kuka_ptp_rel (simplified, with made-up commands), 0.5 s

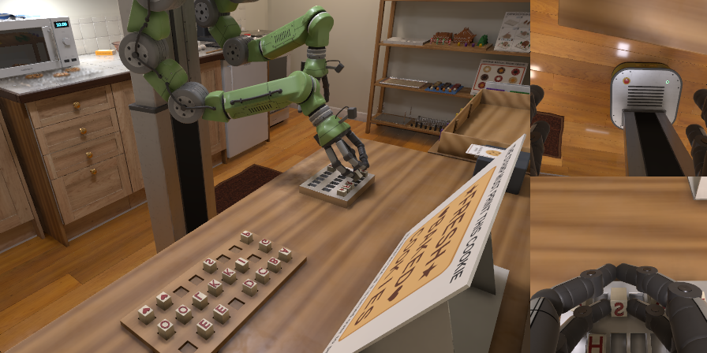R joints -20 -24 51 78 137 77 -81, 576 -103 61, 69 -10 -72, -14 -99 0, 0, tips 18 -8 146, 18 5 146, -18 14 146, -18 -14 147. L joints -4 -60 91 85 113 156 -153, 343 182 127, 0 0 -100, 0 -100 0, 126, tips 18 74 147, 18 -74 147, -18 -74 147, -18 74 147. Torso joints 763. Base. Camera 773 -978 486, -42 78 -46, 89 46 -2

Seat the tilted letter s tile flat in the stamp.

R: PTP_REL {A1 4.51, A2 11.55, A3 6.06, A4 -14.31, A5 1.00, A6 23.24, A7 -16.37}
L: PTP_REL {A1 -0.02, A2 -0.04, A3 0.01, A4 0.05, A5 -0.01, A6 0.01, A7 0.01}
